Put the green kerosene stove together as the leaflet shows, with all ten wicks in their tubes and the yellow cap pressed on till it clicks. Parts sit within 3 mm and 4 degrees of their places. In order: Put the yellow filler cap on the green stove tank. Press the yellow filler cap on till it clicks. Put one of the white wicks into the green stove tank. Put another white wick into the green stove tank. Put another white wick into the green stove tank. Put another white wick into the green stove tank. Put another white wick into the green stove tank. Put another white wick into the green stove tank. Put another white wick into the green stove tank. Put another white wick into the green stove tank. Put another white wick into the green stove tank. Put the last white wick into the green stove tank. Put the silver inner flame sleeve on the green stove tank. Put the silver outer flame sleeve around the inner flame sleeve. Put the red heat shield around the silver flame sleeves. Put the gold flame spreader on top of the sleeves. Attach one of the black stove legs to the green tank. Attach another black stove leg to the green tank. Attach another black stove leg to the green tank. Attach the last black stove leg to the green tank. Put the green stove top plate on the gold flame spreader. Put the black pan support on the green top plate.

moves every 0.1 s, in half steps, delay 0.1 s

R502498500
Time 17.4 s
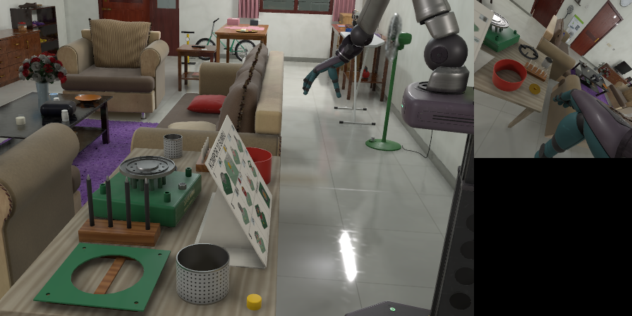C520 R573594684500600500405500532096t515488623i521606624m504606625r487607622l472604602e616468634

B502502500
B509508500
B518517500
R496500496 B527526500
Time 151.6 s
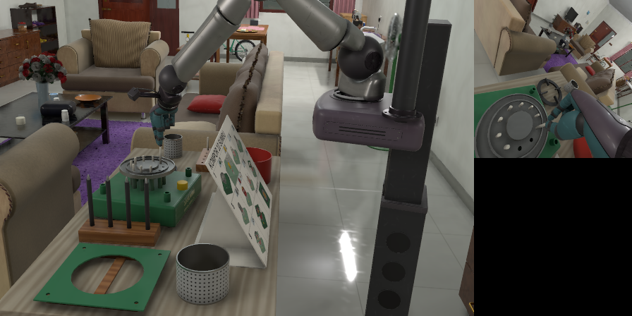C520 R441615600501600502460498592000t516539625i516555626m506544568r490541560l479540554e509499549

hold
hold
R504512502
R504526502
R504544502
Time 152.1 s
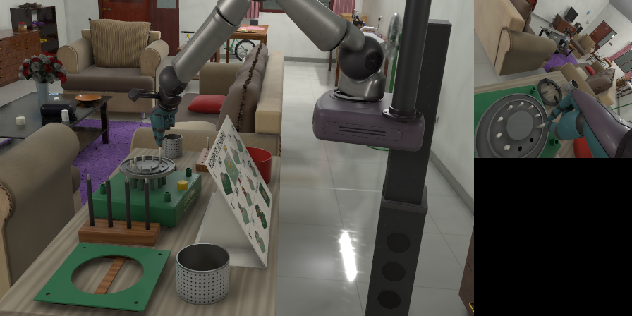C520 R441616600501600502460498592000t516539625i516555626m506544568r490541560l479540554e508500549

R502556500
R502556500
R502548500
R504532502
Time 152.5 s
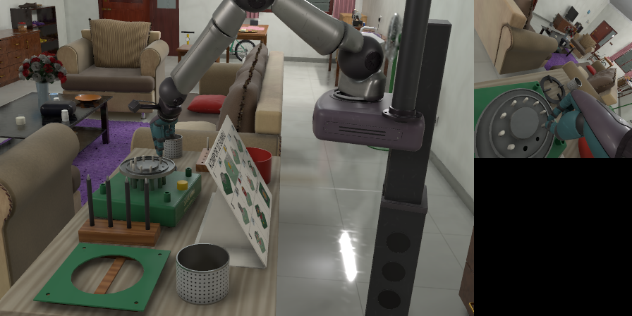C520 R441625600501600502460498592000t516539625i516554626m506544568r490541560l479540554e505507547

Rt499505498i501493498r500500501l500500501
hold
hold
hold
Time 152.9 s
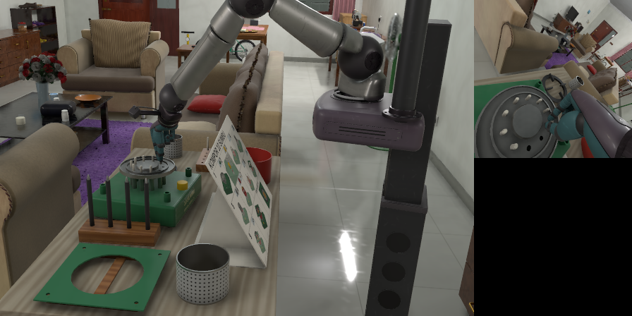C520 R441627600501600502460498592000t516538625i516554626m506544568r490541560l478540555e504508547

Rt500508498
Rt500506498i501495498
Rt500502500i500498500
Rt500499500i500501500
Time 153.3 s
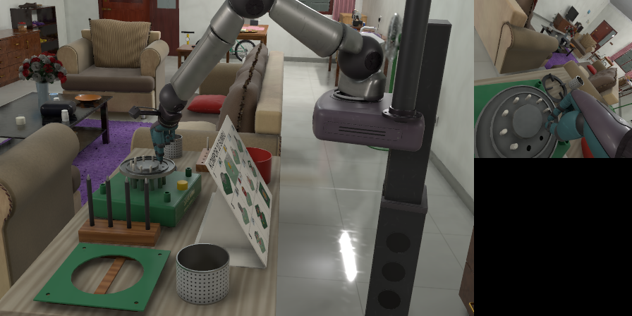C520 R441627600501600502460498592000t516538625i516554626m506544568r490541561l478540555e504508547

Rt500497500i500503500
R502498502t499495500i499505500
Rt499490499i499512499m500500503r500500502l500500502
Rt499491499i499509499m500500502r500498503l500499503
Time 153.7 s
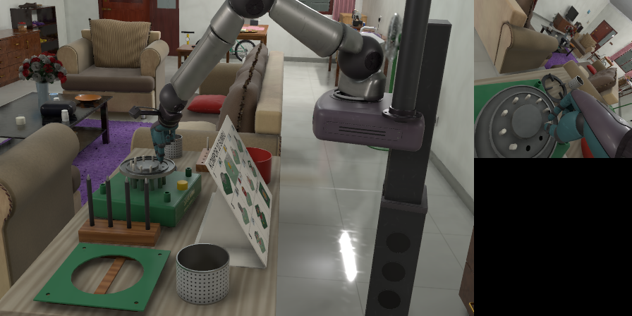C520 R441627600501600502460498592002t516533625i516558626m506544568r490541561l478540555e504508547

Rt499497500i499505500m500500502r500498503
Rt500501500m500500502r500499503l501499503
Rt500502500
Rm500500502
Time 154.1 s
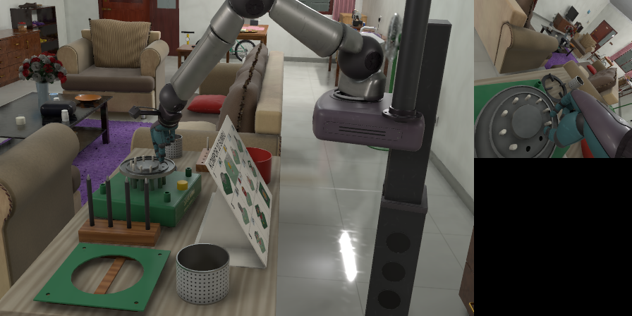C520 R441627600501600502460498592011t515529625i515565626m507544571r490540565l479539559e504508547

Rm500500502r500500501
R502496502
R504482502m500500502
R504468506
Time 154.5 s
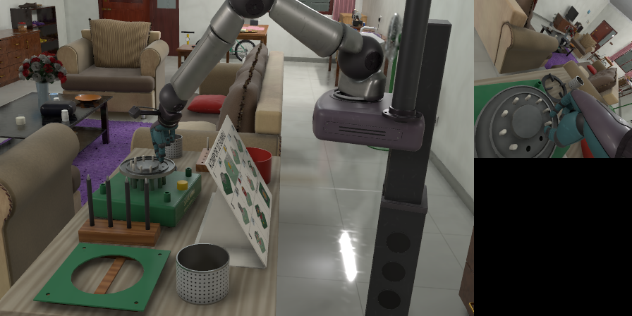C520 R441626600501600502460498592010t515529624i515565626m507544574r490540566l479539560e505508547

R510464522500504500500
R516470544500506500500
R526486580500512500500
R536502610500516500500
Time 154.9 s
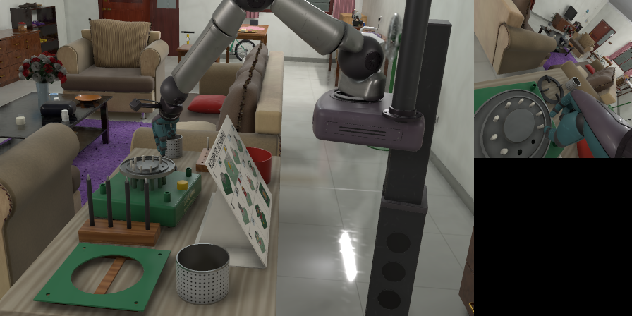C520 R442622604501600502462498592010t515529624i515565626m507544574r490540566l479539560e506505548

R544512630498518500500
R548518640498520500500e474510584
R550520644498520502500e474514590
R550520646500520502500e476518594
